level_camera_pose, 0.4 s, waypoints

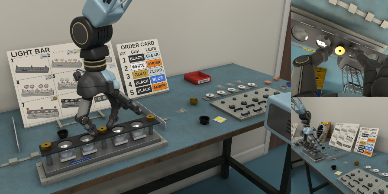R -145 400 740, -1 100 -1, 70 1 71, 35, tips 0 -30 175, 30 125 157, 0 28 178, -30 124 157. Base. Camera 1308, -2 39 92, 100 4 0
R464600435499600499570501571035t500500500i500500500m500500500r500500500 B500500500

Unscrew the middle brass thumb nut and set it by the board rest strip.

R464600435499600500599501515035m500501500
